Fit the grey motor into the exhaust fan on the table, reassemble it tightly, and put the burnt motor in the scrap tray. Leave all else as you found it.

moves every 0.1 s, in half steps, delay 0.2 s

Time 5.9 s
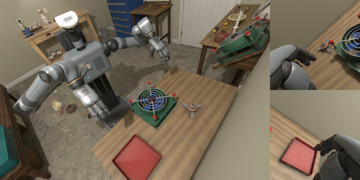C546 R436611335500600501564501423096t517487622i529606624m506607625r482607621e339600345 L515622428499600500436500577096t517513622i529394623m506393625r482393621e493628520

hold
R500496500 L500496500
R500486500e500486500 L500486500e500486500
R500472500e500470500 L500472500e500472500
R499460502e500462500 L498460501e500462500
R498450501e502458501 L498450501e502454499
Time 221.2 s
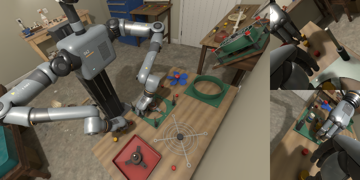C546 R447666333500600500580500560030t517524624i526570624m506570624r487540566e350576317 L478671361500600500576500566030t515473622i526426625m506426625r487460567e519588455

L521500535t502511502
R502500499 L496502549t501509502
L475500551
L484498525t501502500
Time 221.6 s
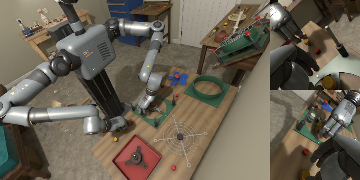C546 R447666334500600500580500559030t517524624i526570624m506570624r487540566e350576317 L482670364500600500575500566033t516476623i526426625m506426625r487460567e520587459

L508498494
L512500487
R501502498 L506502493
hold
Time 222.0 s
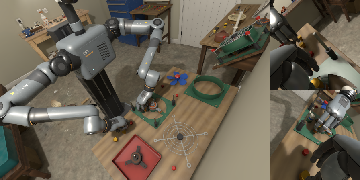C546 R447665334500600500580500560030t517524624i526570624m506570624r487540566e350576317 L481670370500600500575500566038t517480623i526426625m506426625r487460567e520586463

hold
hold
hold
L503504505500476500500t500499500i500501500m500501500
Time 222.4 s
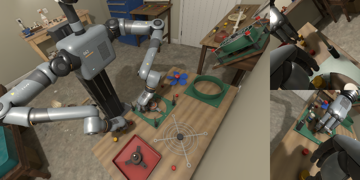C546 R447666334500600500580500560030t517524624i526570624m506570624r487540566e350576317 L481670369500600500575500566038t517481623i526426625m506426625r487460567e520586463

L503504511501454498500t501489498i500506499m500505498r500500499
L499502510500442500500t500498500i500502500m500502500r500501500
L496500505500436500500t500493499i500504499m500503499r500500499
L496500501498428499500t501480495i499510498m500510498r500500498
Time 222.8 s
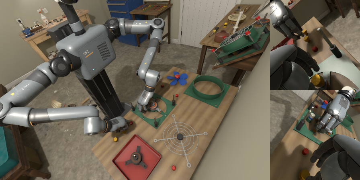C546 R447666334500600500580500560030t517524624i526570624m506570624r487540566e350576317 L481671370501600501563499578033t517478623i526428624m506428624r487460567e521586466

L499500498498416499500t500497500i500502500m500502500r500499500
L501500498498402499500t501488497i499506499m500507498r500500499
L501500498498396499500t500510502i500495501m500497501r500500501
L501502498499394498500t500511502i500495501m500496501
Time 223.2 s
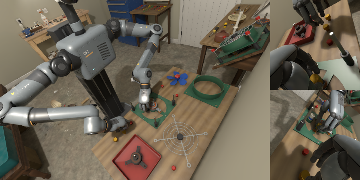C546 R447666334500600500580500560030t517524624i526570624m506570624r487540566e350576317 L480670371500600501513499599018t517468622i525435623m506433623r487460565e517601476

L501502496501394498500t500512502i501494501e444584450
L501502496501398498500t500504501i500498501m500499501r500500501
L500502500501416498500t500499500i500501500
L499500502501440498500t500493500i500503500m500503500
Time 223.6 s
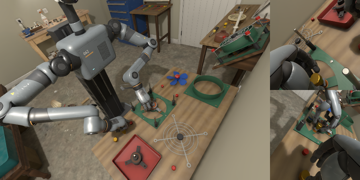C546 R447666334500600500580500560030t517524624i526570624m506570624r487540566e350576317 L481670370499600500438500579032t517478624i526429625m506429624r487460566e505622473

L500502500t500491500i499508500m500508500
L500504500502500501500i499511500m500511500
L502502501502510501500t500494500i499506500m500506500e512490503
L499502502500516500500t500498499m500502499
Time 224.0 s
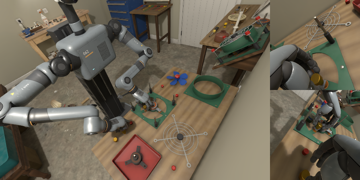C546 R446666334500600500580500560030t517524624i526570624m506570624r487540566e350576317 L481670369500600499410500544025t517474624i525432625m506432625r487460567e496631464

L497504503500534500500t501482494i499509497m500508496r500500499
L497502503502556501500t503467486i499517493m500515492r500500497
L499502502502584501500t505458479i498524490m500521489e554440551
L499500502502608501500t505459479i498524490r500500497
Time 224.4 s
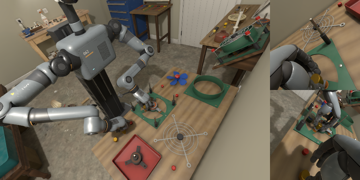C546 R447666334500600500580500560030t517524624i526570624m506570624r487540566e350576317 L481671370500600500421500562016t517469624i525436625m506437625r487460566e501626469

L499500504500616500500t506459478r500500497e560404543
L499500504499612502500m500521489r500500497
L499498504501600502500t507460479r500500497
L499498502501584502500
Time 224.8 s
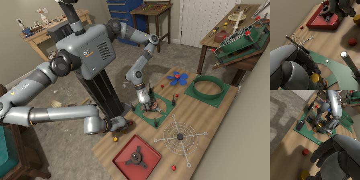C546 R447666334500600500580500560030t517524624i526570624m506570624r487540566e350576317 L481671370501600500489500599015t516468623i525437625m506436625r487459562e514606477

L498498501499576502500t507462481i498522491m500521490r500499497
L499498502499570502500t507463482i498521492m500520491
L499498502500566500500t507465483m500519491r500499498
L499498502501564498500t507465484i498520492r500499498e499482454
